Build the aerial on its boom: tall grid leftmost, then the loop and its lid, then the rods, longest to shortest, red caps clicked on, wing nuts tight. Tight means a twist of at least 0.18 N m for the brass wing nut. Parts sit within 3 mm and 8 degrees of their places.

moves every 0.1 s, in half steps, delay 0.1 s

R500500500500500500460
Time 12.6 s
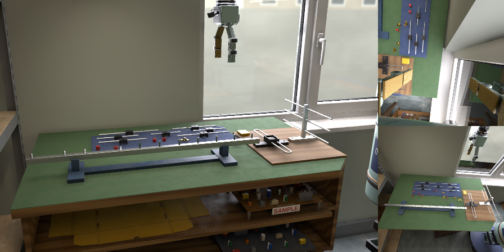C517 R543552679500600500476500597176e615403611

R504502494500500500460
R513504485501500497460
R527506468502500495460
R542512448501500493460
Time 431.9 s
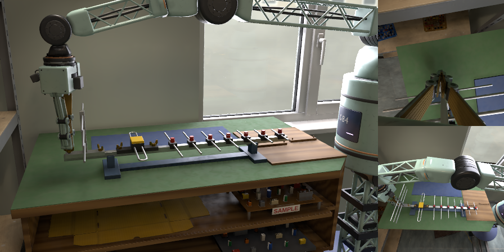C517 R407597520500600500503500600003e521494548

R503504503500586500500
R503504503500584500500
R503504503502584499500
R503504503502586499500
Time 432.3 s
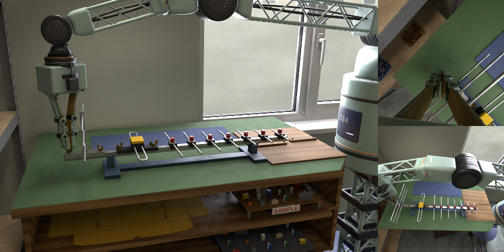C517 R407597520499600499566501575003e521491549

R503504503500586500500
R503504503500586500500
R504504500500584500500
R504504500499584498500
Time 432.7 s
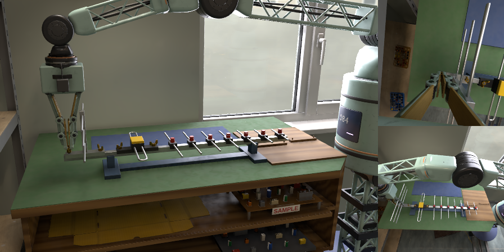C517 R408597521499600500598501522003e521489549

R504504500499586498500
R504504500499586498500
R504504500500584500500
R504504500500584500500
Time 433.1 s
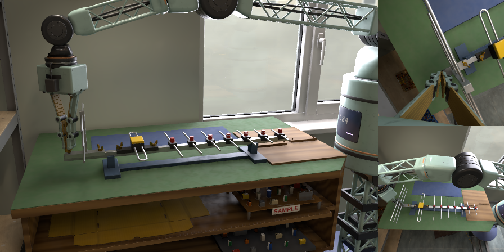C517 R408597521500600500595500468003e521490549

R504504498499586498500
R504504498499586498500
R502504499500564500500
R503504501500530500500
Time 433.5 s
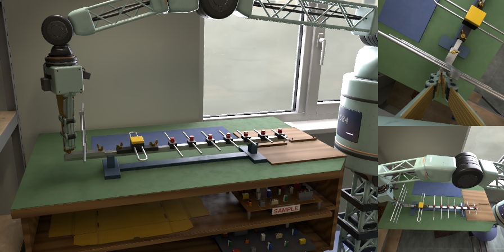C517 R409597520500600500552500415003e521490548

hold
hold
R503504501500500500516
hold
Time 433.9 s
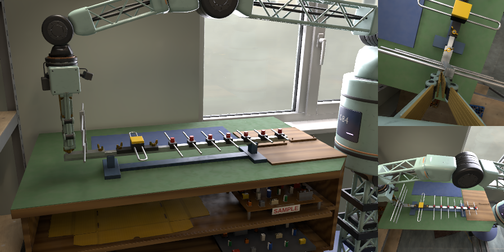C517 R409597520500600500540500409003e521489548

hold
hold
hold
hold
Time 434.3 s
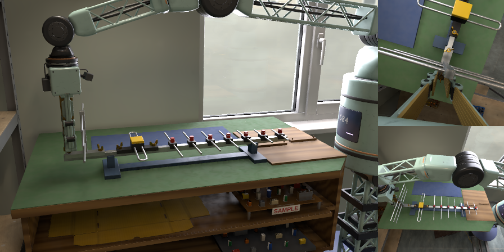C517 R409597520500600500540500408022e521489548

R497496499
R495488498
R495480498500492500500
R495482498500462500500
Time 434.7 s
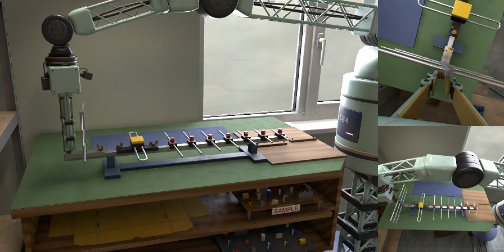C517 R409596520500600500540500408022e521489548

R492488497500432500500
R492498497502418499500
R495502498501414497500
R497500499500414500500
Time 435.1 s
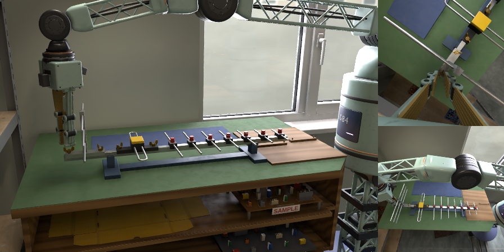C517 R407594520500600501574501432022e521493548

R498502501500416500500
R500498500500416500500
R500504500500414500500
R501502502500416500500
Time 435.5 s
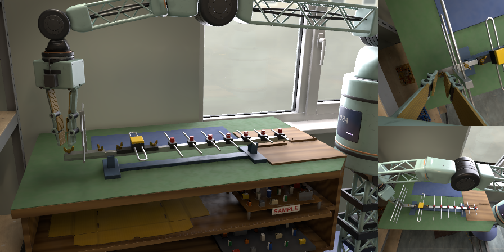C517 R407593520500600500599500489022e521495548

R500496500500416500500
R499500498500416500500
R502502499500416500500
R501498502500416500500
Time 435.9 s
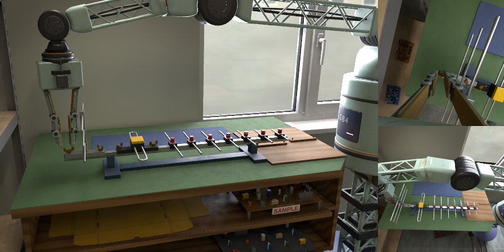C517 R407594520500600500587500549022e521494548

R498500501500414500500
R500502500500414500500
R500500500500416500500
R500500500502416499500
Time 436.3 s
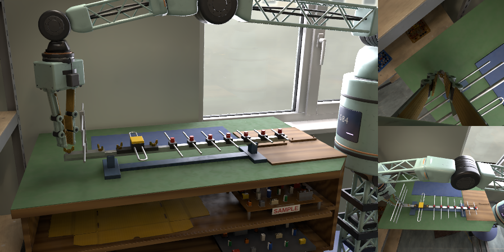C517 R407594520499600500541500591022e521493548

R500502500502416499500
R502500499500416500500
R500500500500416500500
R500500500500416500500
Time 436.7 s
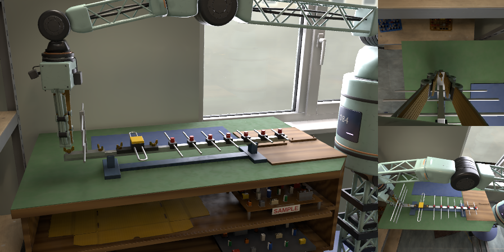C517 R407594520500600500480500598022e521494548

R500500500500416500500
R500500500500416500500
R500500500500416500500
R500502500500414500500
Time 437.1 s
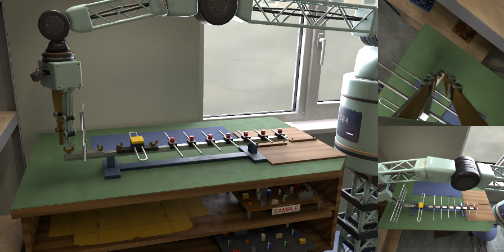C517 R407594520500600500427500568022e521495548

R500500500500416500500
R500500500500416500500
R500500500502416499500
R500500500500414500500
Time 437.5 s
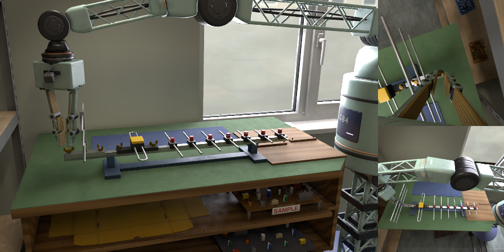C517 R407594520500600500401500512022e521495548

R499504498500416500500
R500498500500416500500
R500498500500416500500
R500500500500416500500
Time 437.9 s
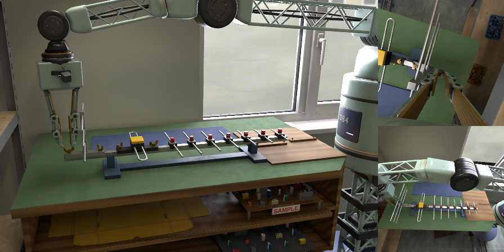C517 R407594520500600500409500459022e521497548

R500498500500416500500
R503500501500416500500
R505502502500414500500
R507498501500414500500
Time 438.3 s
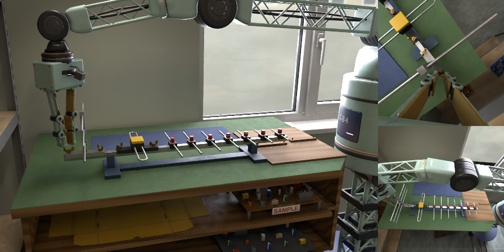C517 R407594520500600500457500410022e521496548

R505502502500424500500
R503510501500454500500
R501510502
R500516500
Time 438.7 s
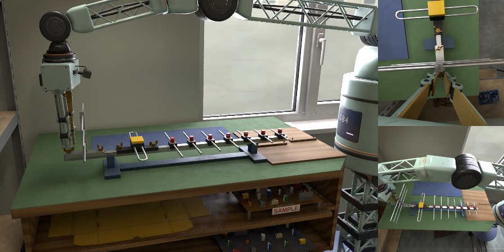C517 R408594520500600500508500400022e521492548

R500514500
hold
R500502500
hold
